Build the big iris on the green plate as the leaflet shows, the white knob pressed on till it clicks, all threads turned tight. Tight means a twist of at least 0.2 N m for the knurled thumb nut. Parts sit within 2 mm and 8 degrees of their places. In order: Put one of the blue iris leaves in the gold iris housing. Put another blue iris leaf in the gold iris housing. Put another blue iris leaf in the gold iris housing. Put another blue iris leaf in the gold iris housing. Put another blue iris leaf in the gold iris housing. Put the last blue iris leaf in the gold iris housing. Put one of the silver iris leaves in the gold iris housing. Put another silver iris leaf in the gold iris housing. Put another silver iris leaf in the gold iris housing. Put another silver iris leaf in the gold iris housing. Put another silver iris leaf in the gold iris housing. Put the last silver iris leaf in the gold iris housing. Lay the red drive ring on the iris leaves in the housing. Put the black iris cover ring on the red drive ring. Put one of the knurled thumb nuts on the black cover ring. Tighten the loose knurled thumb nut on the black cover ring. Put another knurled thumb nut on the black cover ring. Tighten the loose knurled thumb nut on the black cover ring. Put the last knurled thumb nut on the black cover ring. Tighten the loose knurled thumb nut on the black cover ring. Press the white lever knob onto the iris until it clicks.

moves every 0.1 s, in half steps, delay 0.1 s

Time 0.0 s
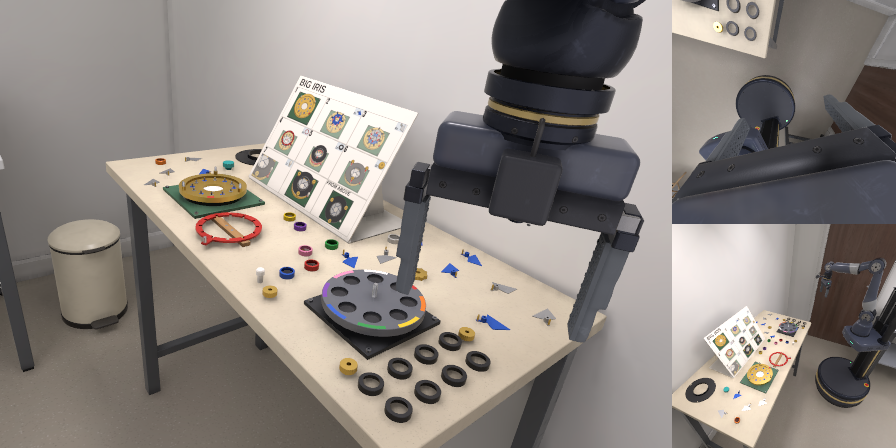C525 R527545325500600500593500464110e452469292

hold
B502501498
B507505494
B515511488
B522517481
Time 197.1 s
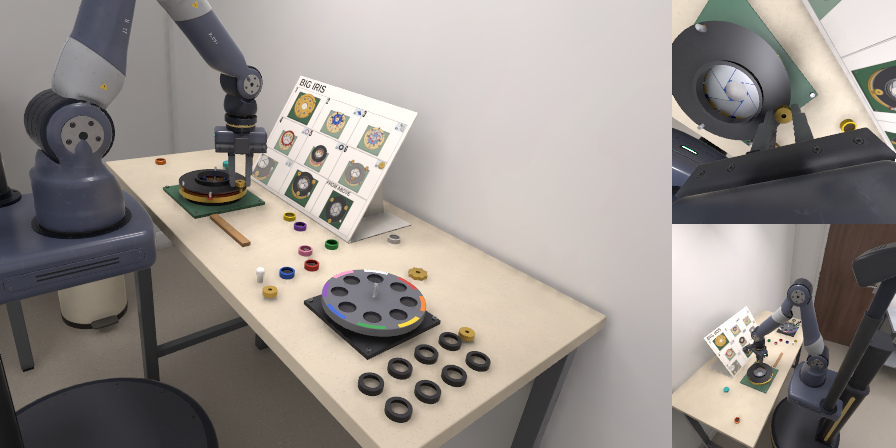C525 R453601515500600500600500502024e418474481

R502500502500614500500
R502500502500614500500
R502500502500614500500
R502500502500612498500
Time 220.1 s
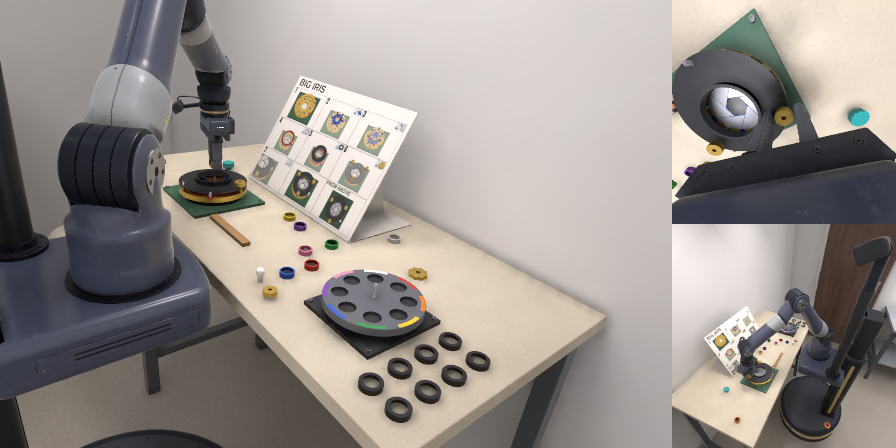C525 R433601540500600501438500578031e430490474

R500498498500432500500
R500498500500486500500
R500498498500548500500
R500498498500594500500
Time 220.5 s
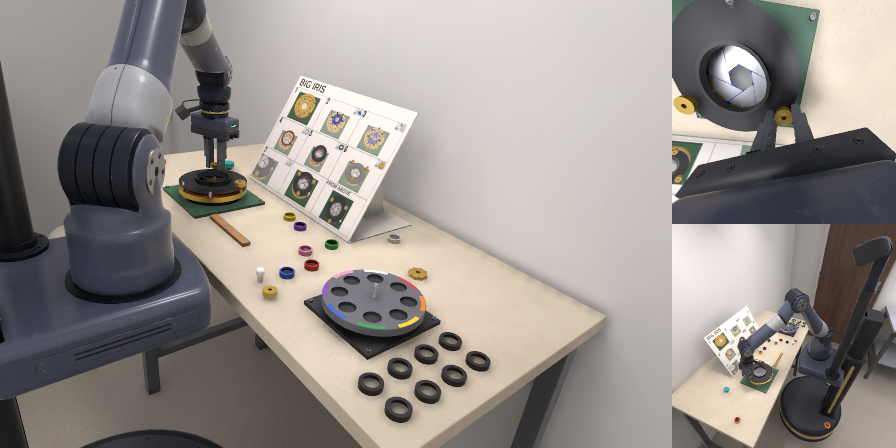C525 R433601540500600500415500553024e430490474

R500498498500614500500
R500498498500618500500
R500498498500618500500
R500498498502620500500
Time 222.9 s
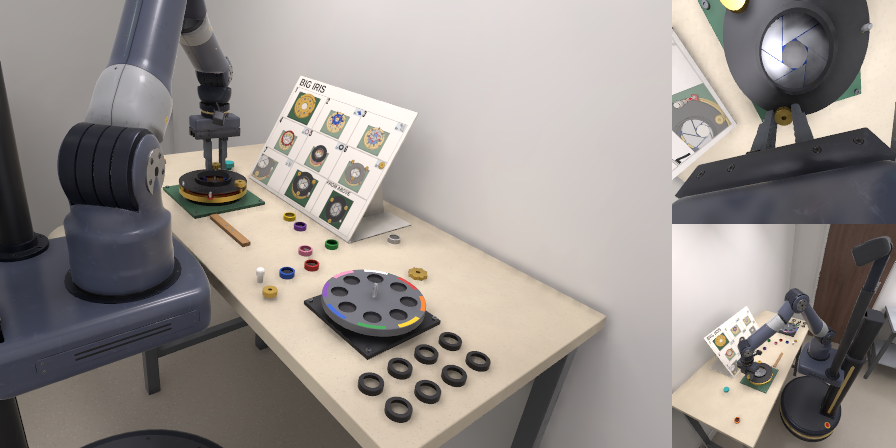C525 R433602540500600501410500456029e430490474

hold
hold
hold
R500498498500450500500
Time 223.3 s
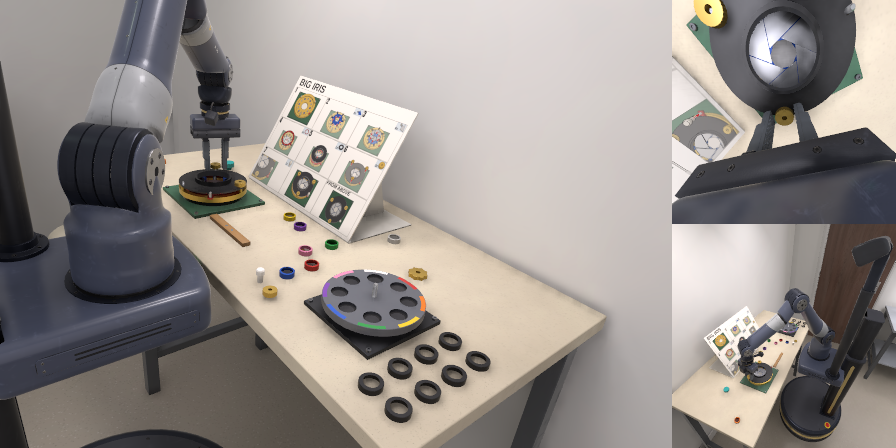C525 R433602540500600501408500460031e430490474

R500498498500400500500
R500500498500384500500
R500500498500382500500
R500498498500380500500
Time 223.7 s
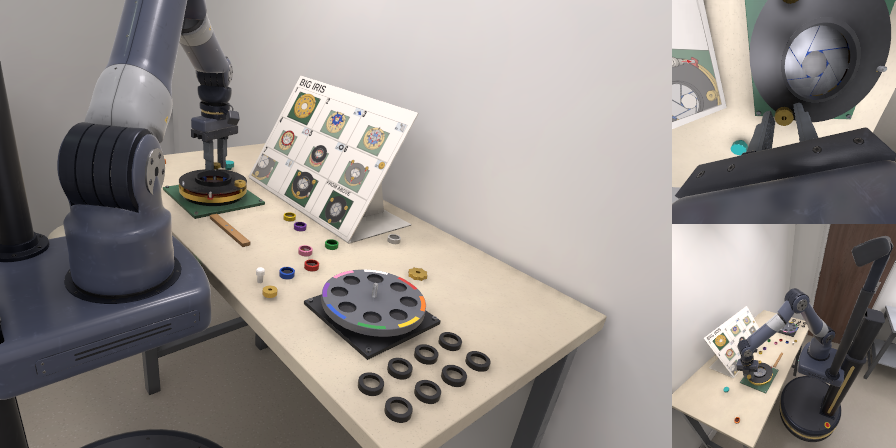C525 R433602540500600500466500406031e430490474

R500498498500380500500
R502498500500384500500
R502498500500384500500
R500498498500382500500
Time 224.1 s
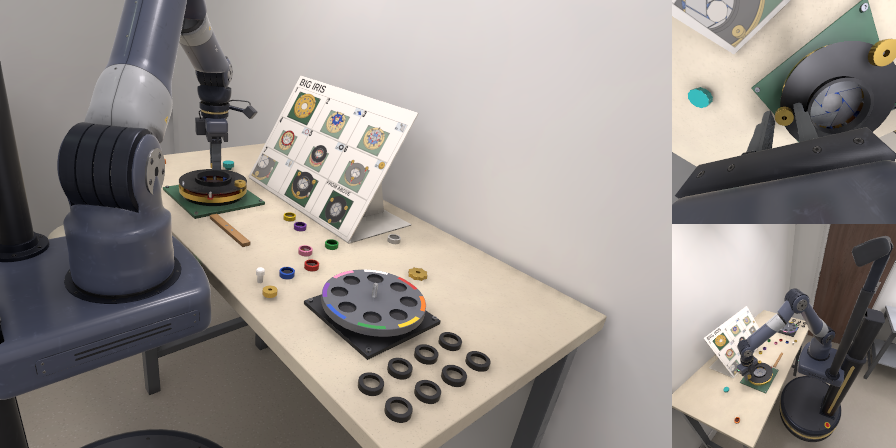C525 R433602540500600500553500415031e430490474

R499498496500382500500
R500498498500382500500
R502498498500382500500
R502498498500382500500
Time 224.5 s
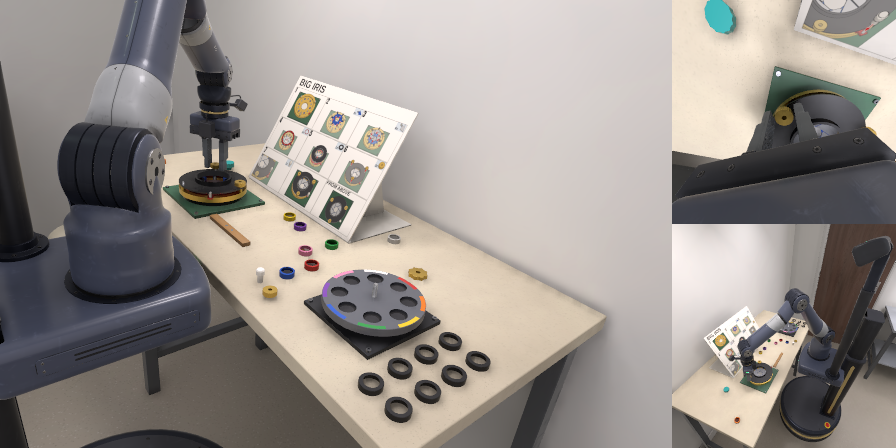C525 R433602540500600501599500488031e430490474

R500498498500382500500
R500498498500382500500
R500498498500382500500
R502498498500382500500
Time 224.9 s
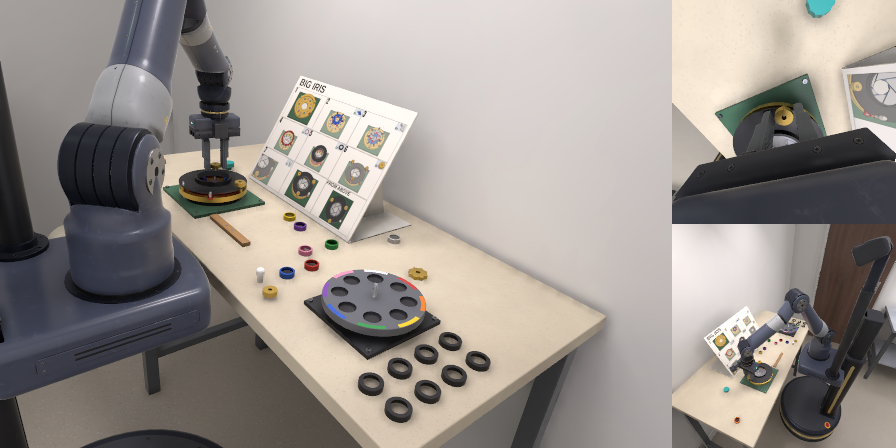C525 R433601540500600500571500570031e430490474

R502498498500382500500
R500498498500382500500
R500498498500382500500
R500500498500382500500
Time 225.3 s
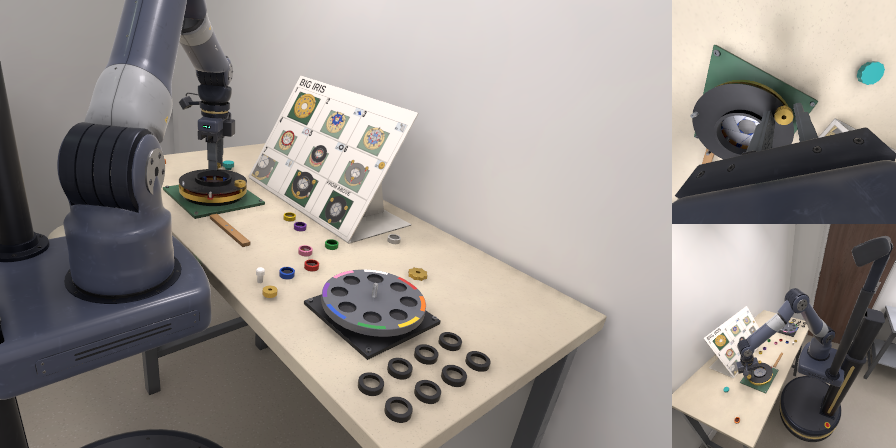C525 R433601540500600500490500599031e430490474

R500500498500382500500
R500498498500382500500
R502498498500390500469
R502498498500432500500
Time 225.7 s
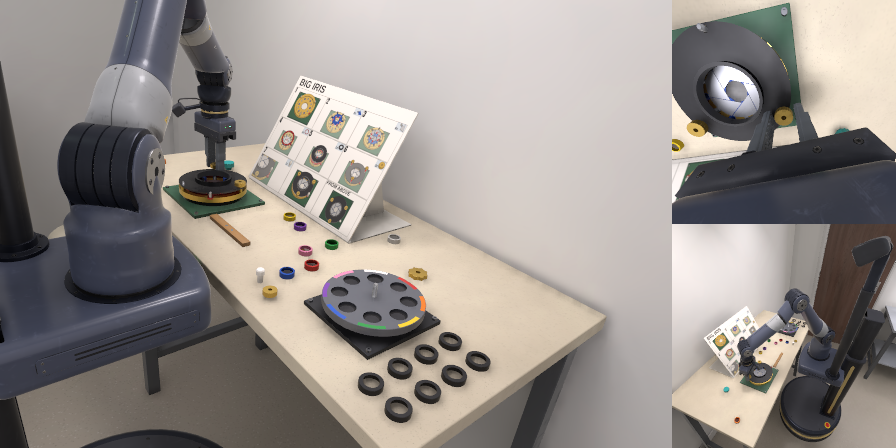C525 R433601540500600500417500556029e430490474

R502498498502484500500
R500498498502546500500
R500498498500594500500
R500498498500616502500
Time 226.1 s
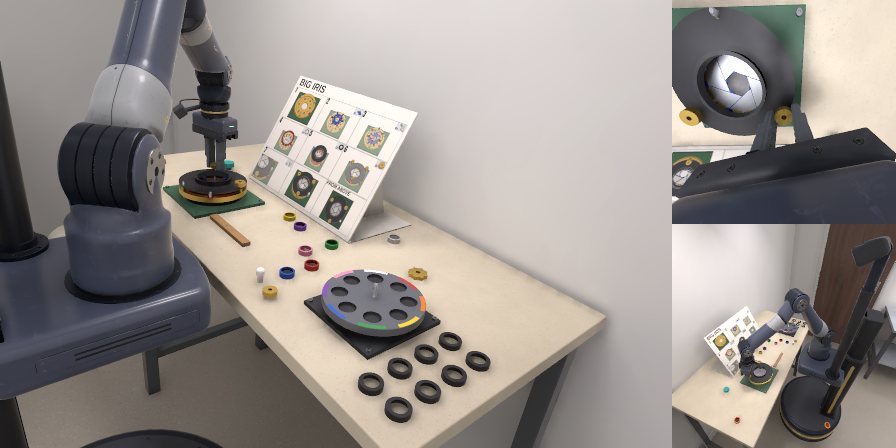C525 R433601540500600500434500575024e430490474

R500498498500618500500
R500498498500620500500
R500498498502618500500
R500498498500616500500
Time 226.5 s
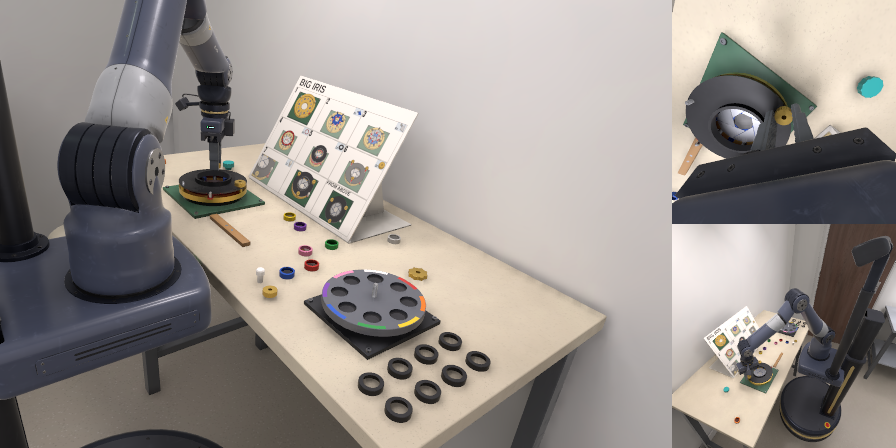C525 R433601540500600500518500598024e430490474

R500498498500618500500
R500498498502620500500
R500498498502618500500
R500498498500616500500
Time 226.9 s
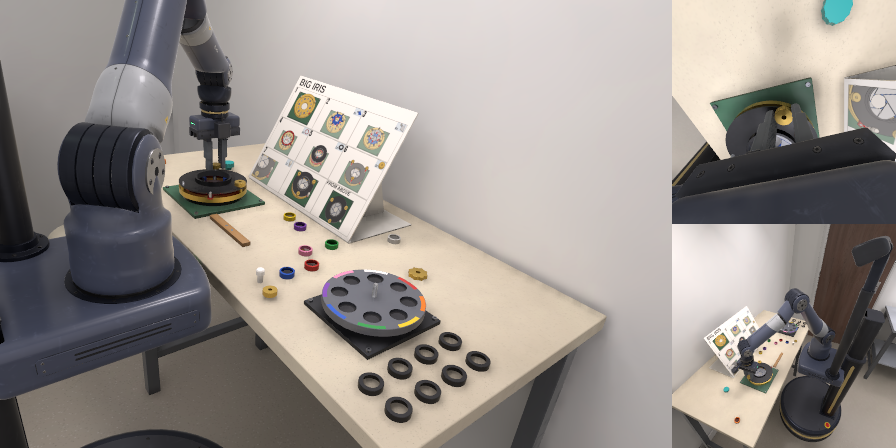C525 R433602540500600500588500547024e430490474

R500498500500618500500
R500498500500618500500
R500498500502618500500
R500498500502620500500
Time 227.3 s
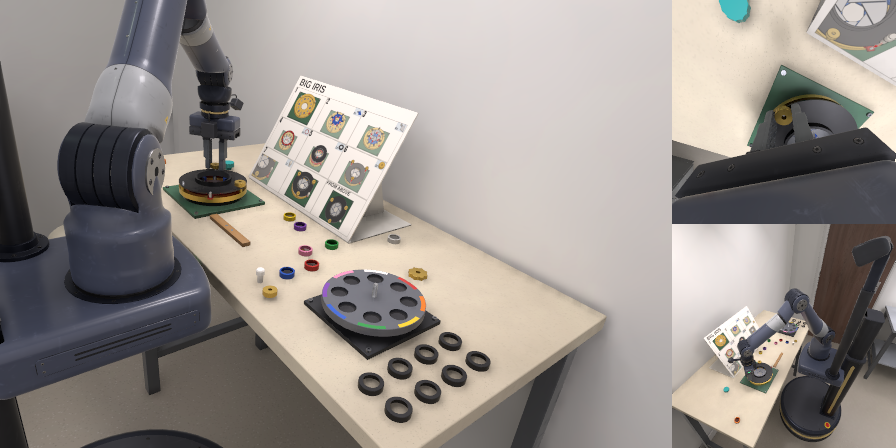C525 R433602540500600500592500460024e430490474

R502498500500618500500
R502498498500618500500
R502498498500618500500
R502498498500618500500
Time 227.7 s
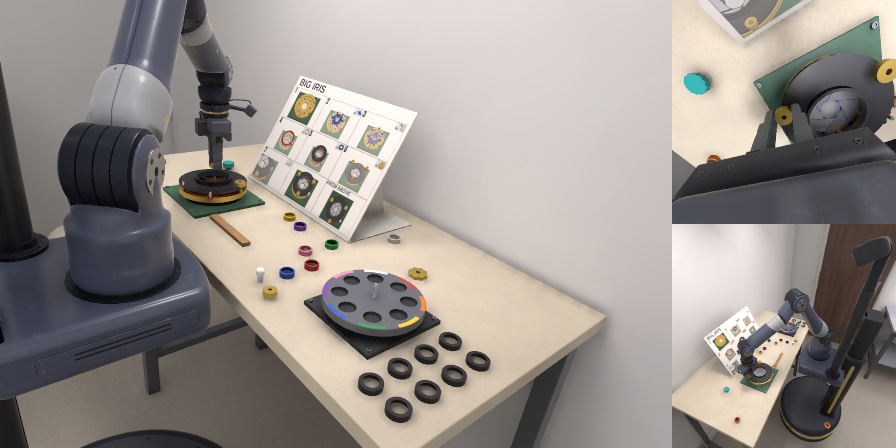C525 R433602540500600500526500403024e430490474

R502498498500618500500
R502498498500618500500
R502498498500618500500
R502500498500618500500
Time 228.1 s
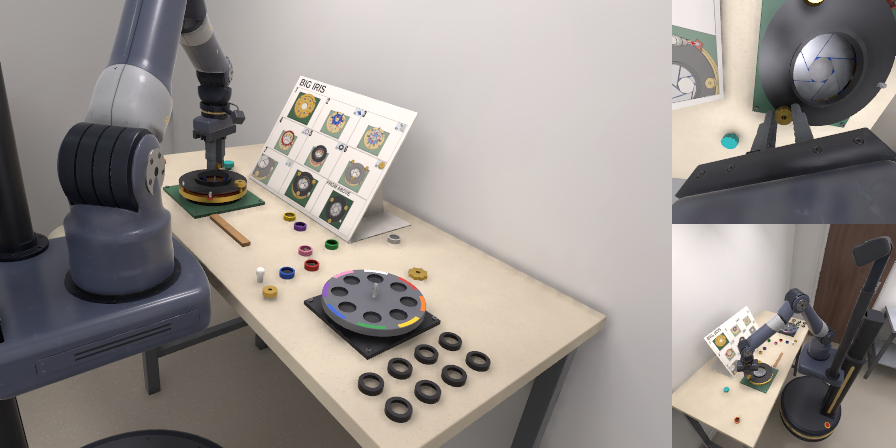C525 R433602540500600501441500419024e430490474

R500500498500610500510
R500498498500568500507
R500498498500524500500
hold
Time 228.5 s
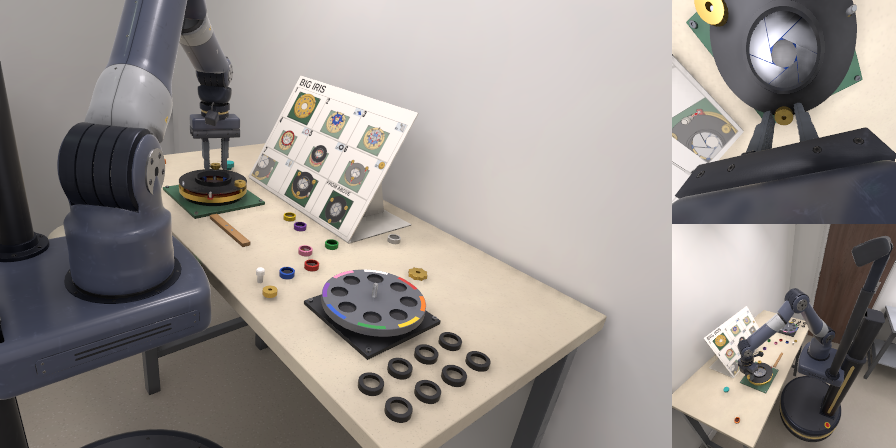C525 R433602540500600501408500460031e430490474

R502500498500500500500
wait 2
R500498498
hold
R500498500500492500500
R500498500500450500500
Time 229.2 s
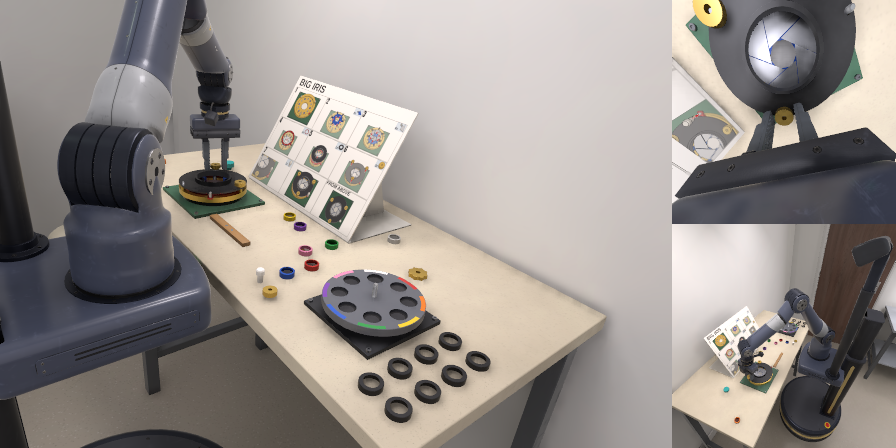C525 R433602540500600500409500458031e430490474

R500498498500406500500
R499498496500386500500
R502498498500382500500
R502498498500382500500
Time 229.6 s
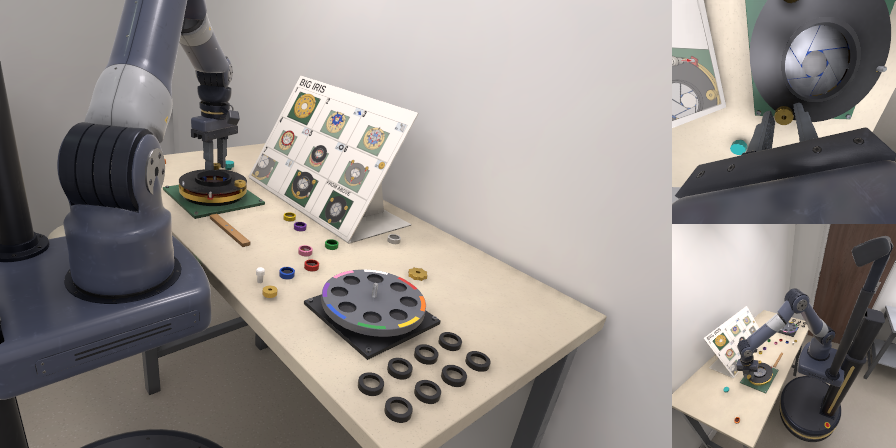C525 R433602540500600500466500406031e430490474

R500498498500382500500
R500498498500382500500
R500498498500382500500
R502498498500382500500
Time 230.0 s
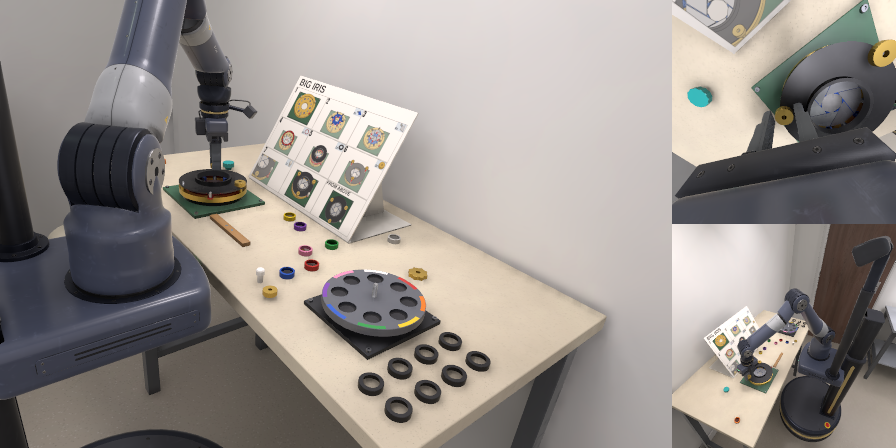C525 R433602540500600500552500415031e430490474

R502498498500382500500
R500498498500384500500
R500498498500382500500
R500498498500382500500
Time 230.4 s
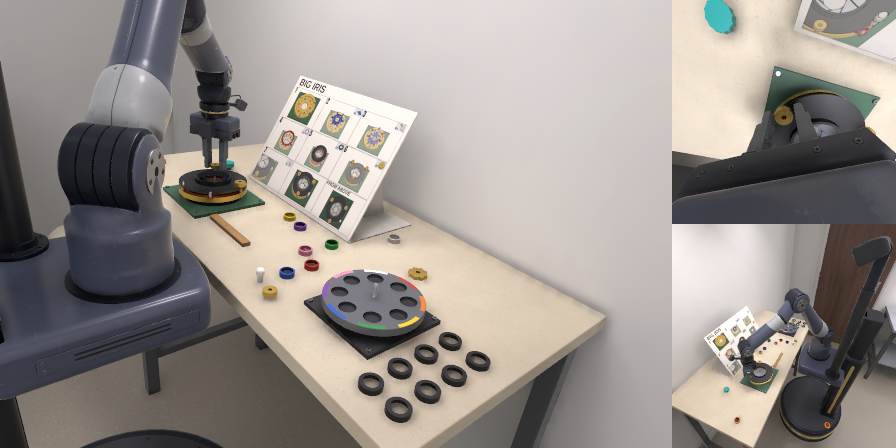C525 R433601540500600501599500488031e430490474

R502498498500380500500
R502500498500380500500
R500500500500382500500
R500498498500382500500
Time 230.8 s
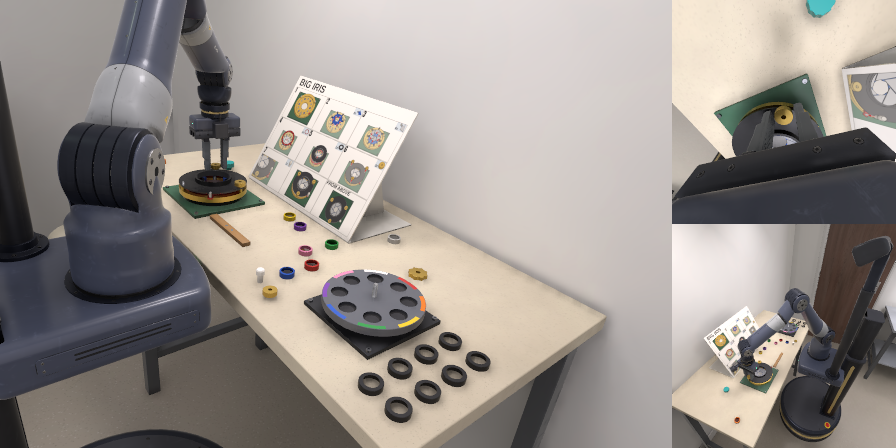C525 R433602540500600501571499570031e430490474

R500498498500382500500
R500498498500384500500
R500498498500382500500
R502498498500380500500
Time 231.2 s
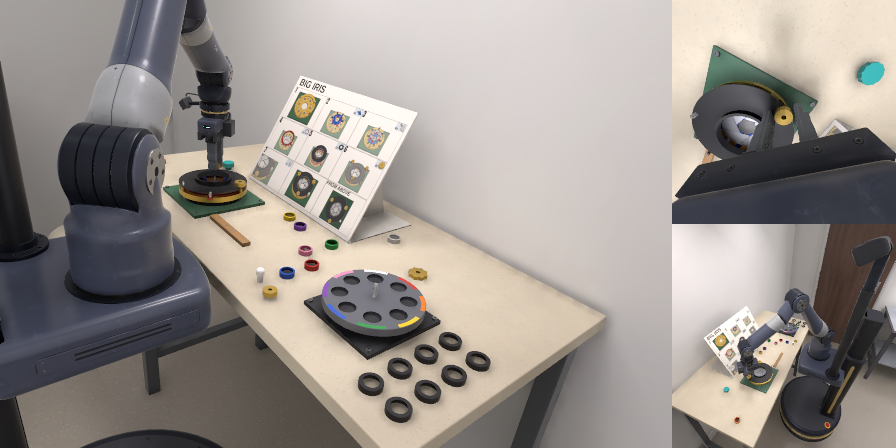C525 R433601540500600500489500599031e430490474

R502498498500382500500
R500498498500384500500
R500498498500390500469
R500498498500432500500
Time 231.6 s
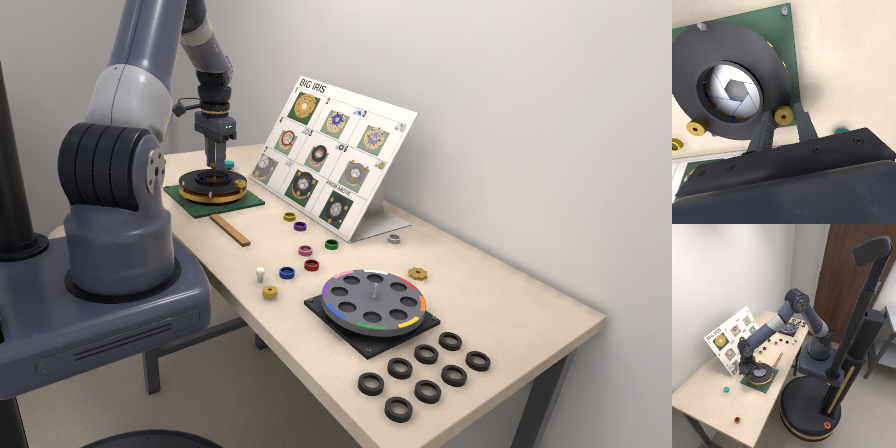C525 R433601540500600500417500556025e430490474

R502498498500484500500
R500498498502548500500
R500500498502596500500
R500500498500614500500
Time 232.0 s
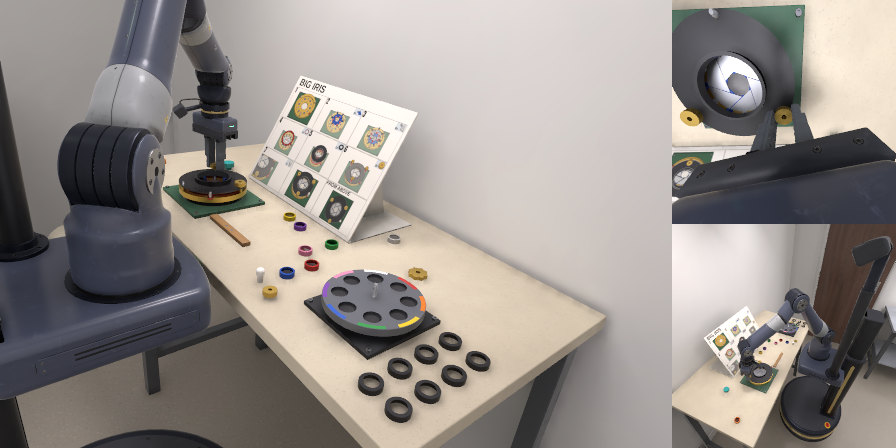C525 R433601540500600501435500576024e430490474

R500500498500618500500
R502500498500618500500
R502500498500618500500
R500500498500618500500
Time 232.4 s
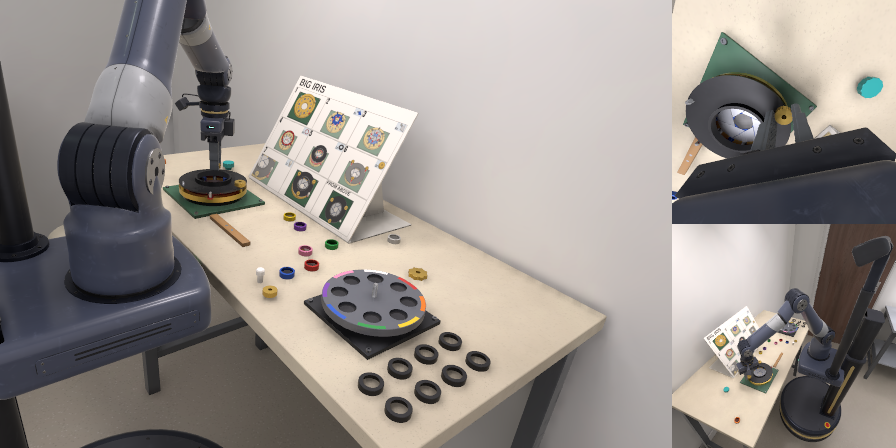C525 R433601540500600500518500598024e430490474

R500500498500618500500
R500500498502618500500
R500500498502618500500
R502500498500618500500
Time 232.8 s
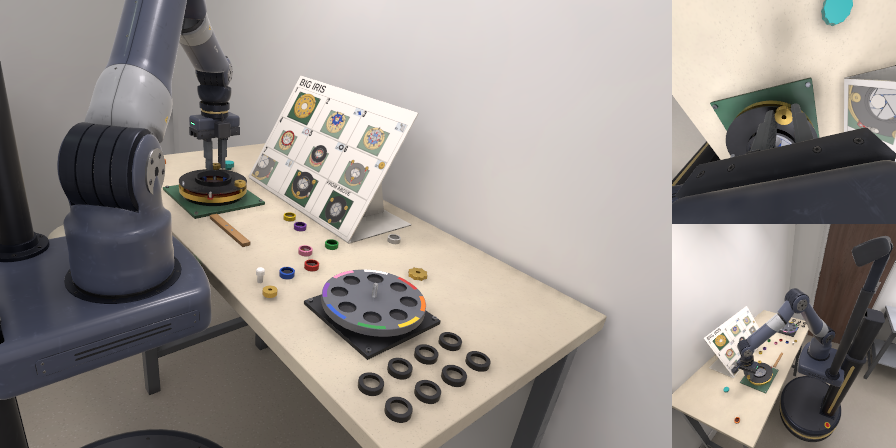C525 R433601540500600500588500547024e430490474

R502500498500620500500
R502500498500618500500
R500500498500618500500
R500500498500618500500
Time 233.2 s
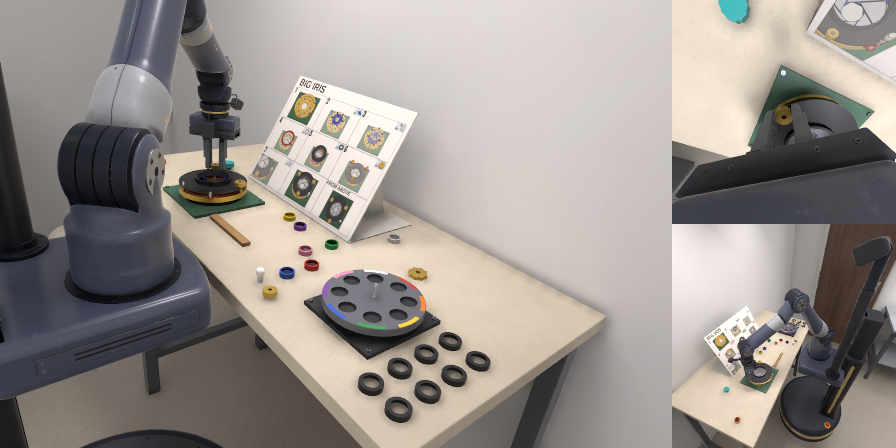C525 R433601540500600500592500460024e430490474

R500500498500618500500
R500500498500618500500
R502500498500618500500
R502500498500618500500
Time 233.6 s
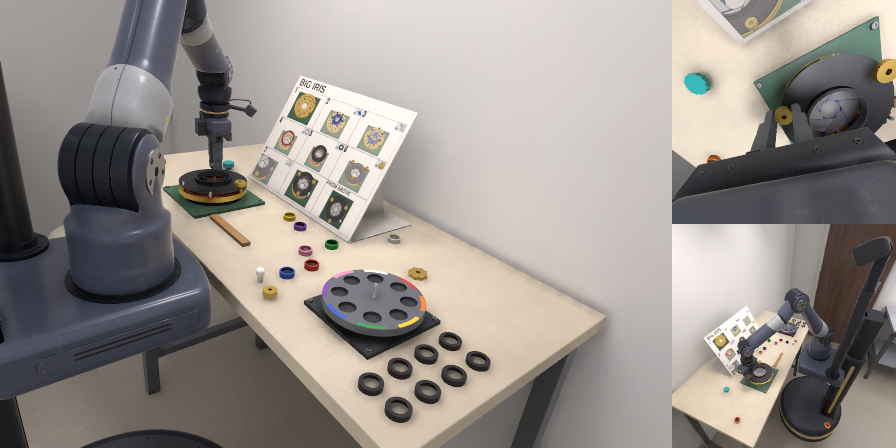C525 R433602540500600500527501404024e430490474

R502500498500618500500
R500500498500620500500
R500500498500618500500
R500500498500618500500
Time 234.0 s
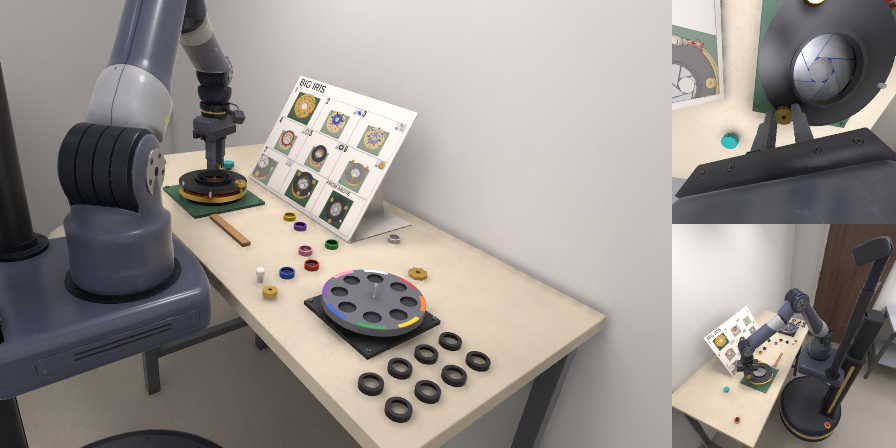C525 R433602540500600501441500419024e430490474

R500500498500610500510
R502500498500570500508
R502498500500524500500
hold
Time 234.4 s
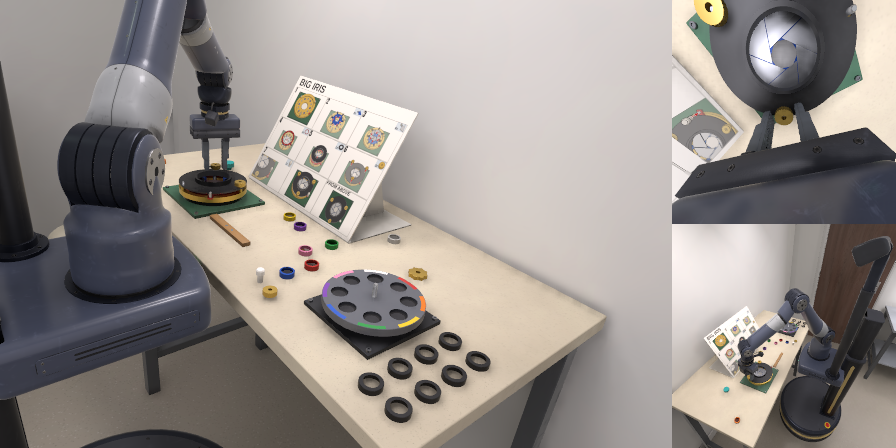C525 R433602540500600501408500461032e430490474

R500498498
hold
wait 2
R500498498500450500500
R500498498500400500500
